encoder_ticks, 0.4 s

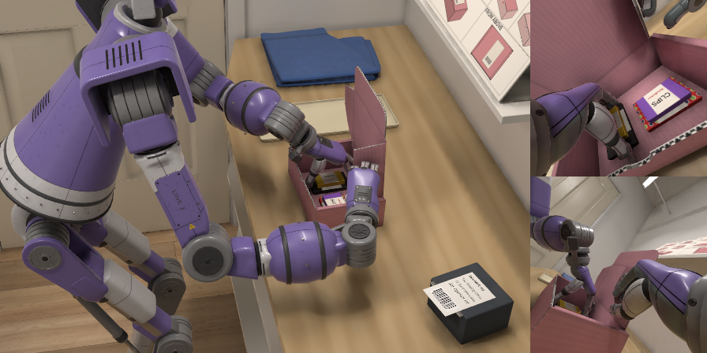R joints 39 20 -1 81 110 -73 -87, 503 -104 872, 26 78 -57, 18 55 82, 14, tips 15 32 125, 21 61 125, 4 60 125, -13 63 122. L joints 53 20 -58 105 -3 -86 61, 478 38 765, 2 7 -100, -100 -7 -3, 96, tips 15 11 123, 21 -105 124, 4 -105 126, -13 -106 122. Torso joints 425. Base. Camera 56 -1505 2023, 14 78 -61, 99 -17 0
2494,2270,2036,2966,3303,1212,1056,14,15,32,125,21,61,125,4,60,125,-13,63,122,2651,2273,1392,3238,2019,1065,2739,96,15,11,123,21,-105,124,4,-105,126,-13,-106,122,425,0,0,2048

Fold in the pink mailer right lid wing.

2554,2231,1991,2919,3274,1222,1062,15,15,32,124,22,62,125,4,62,125,-13,63,122,2652,2272,1395,3221,2038,1074,2732,96,15,11,124,21,-105,124,7,-111,126,-13,-106,122,425,0,0,2048
